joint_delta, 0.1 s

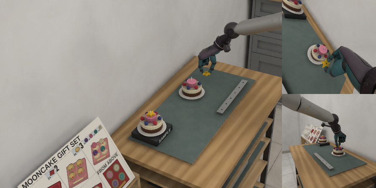R joints 39 69 61 73 -42 36 -29, 697 7 115, 0 0 -100, 76 65 0, 8, tips 15 31 124, 16 63 125, 7 45 64, -10 42 57, -22 41 52. Torso joints 698. Camera -394 1334 1191, 63 -52 -57, -68 -73 -8

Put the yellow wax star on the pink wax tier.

R423530547393508595431492t500504499i501495499m500499503r500499502l501499502
